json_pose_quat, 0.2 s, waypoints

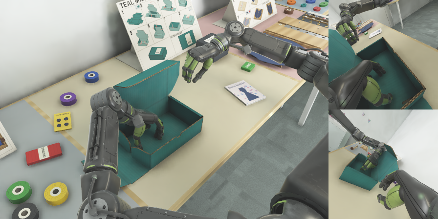R 568 -158 107, 8 44 -89, 18 87 45, 17, tips 16 32 124, 24 64 125, 7 64 125, -10 42 61, -22 40 55. L 503 94 17, -15 -1 -99, -4 100 -1, 58, tips 15 -8 124, 24 -82 125, 7 -81 123, -10 -40 64, -21 -40 57. Base. Camera 26 482 669, 56 -52 -65, -67 -74 2
{"right": {"position": [0.568, -0.158, 0.107], "rotation": [0.019, 0.096, 0.968, 0.232], "gripper": 0.017, "thumb": [0.016, 0.032, 0.124], "index": [0.024, 0.064, 0.125], "middle": [0.007, 0.064, 0.125], "ring": [-0.010, 0.042, 0.061], "little": [-0.022, 0.040, 0.055]}, "left": {"position": [0.503, 0.094, 0.017], "rotation": [0.078, 0.020, -0.997, 0.006], "gripper": 0.058, "thumb": [0.015, -0.008, 0.124], "index": [0.024, -0.082, 0.125], "middle": [0.007, -0.081, 0.123], "ring": [-0.010, -0.040, 0.064], "little": [-0.021, -0.040, 0.057]}, "base": [0.000, 0.000, 0.000]}

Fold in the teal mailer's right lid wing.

{"right": {"position": [0.608, -0.149, 0.097], "rotation": [0.020, 0.114, 0.967, 0.228], "gripper": 0.020, "thumb": [0.015, 0.030, 0.124], "ring": [-0.010, 0.039, 0.064], "little": [-0.021, 0.039, 0.056]}, "left": {"position": [0.502, 0.097, -0.002], "rotation": [0.087, 0.023, -0.996, 0.001], "gripper": 0.055, "thumb": [0.015, -0.013, 0.124], "middle": [0.006, -0.082, 0.125]}}
